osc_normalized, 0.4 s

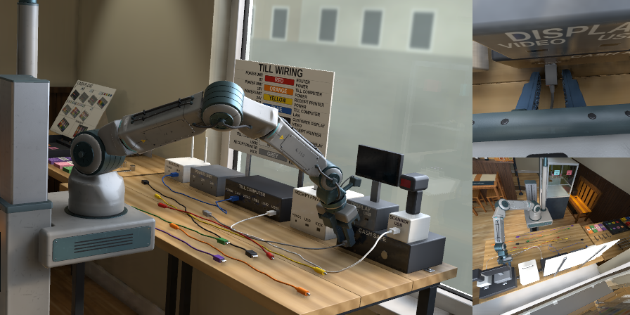R 637 -371 860, 50 1 -87, 2 -100 0, 28. Base. Camera -695 -1530 1410, 61 77 -19, 79 -61 7

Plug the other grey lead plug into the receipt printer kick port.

[-0.064, 0.077, 0.362, 0.000, 0.000, 0.061, 0.49, -0.001, 0.000, -0.001]
